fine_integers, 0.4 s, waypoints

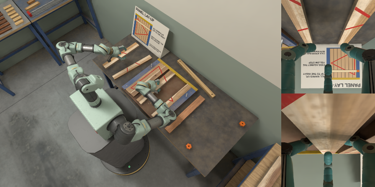R 513 25 897, 70 4 -72, 33 87 36, 46, tips 0 -40 146, 35 22 147, -10 6 139. L 481 420 987, 68 0 -73, -36 87 -34, 58, tips 0 38 147, 32 -19 147, -32 -18 147. Base. Camera -12 -516 2163, 26 40 -88, 75 -66 -8
51264,2523,89658,5875,23164,2854,4631,0,-3988,14649,3519,2214,14725,-1042,598,13861,48128,41979,98674,-6156,23278,-2409,5823,0,3759,14687,3196,-1883,14680,-3181,-1824,14686,0,0,0

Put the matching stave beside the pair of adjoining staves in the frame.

51293,2241,90581,6897,23040,5295,7684,0,-5151,14632,4209,2427,14678,-3517,2057,14568,48144,41969,98663,-6151,23279,-2397,5775,0,3696,14664,3222,-1924,14683,-3194,-1793,14643,1,-7,-1
